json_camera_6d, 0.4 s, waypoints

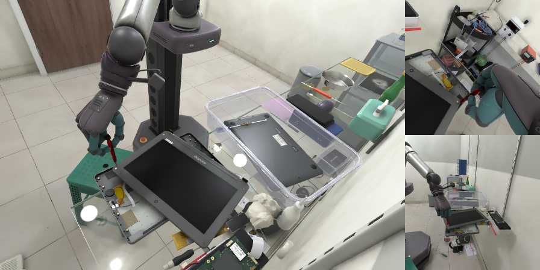R -218 35 519, -7 75 65, -51 54 -67, 0, tips 17 35 107, 19 55 108, 7 45 63, -11 44 56, -22 42 51. Camera 503, 12 -71 -70
{"arm": {"position": [-0.218, 0.035, 0.519], "rotation": [0.859, 0.376, -0.348, -0.508, 0.538, -0.672], "gripper": 0.000, "thumb": [0.017, 0.035, 0.107], "index": [0.019, 0.055, 0.108], "middle": [0.007, 0.045, 0.063], "ring": [-0.011, 0.044, 0.056], "little": [-0.022, 0.042, 0.051]}}

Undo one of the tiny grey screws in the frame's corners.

{"arm": {"position": [-0.219, 0.032, 0.516], "rotation": [0.131, 0.655, -0.744, -0.980, -0.027, -0.197], "gripper": 0.000, "thumb": [0.018, 0.040, 0.105], "index": [0.019, 0.051, 0.105], "middle": [0.007, 0.045, 0.063], "ring": [-0.011, 0.044, 0.056], "little": [-0.022, 0.042, 0.051]}}
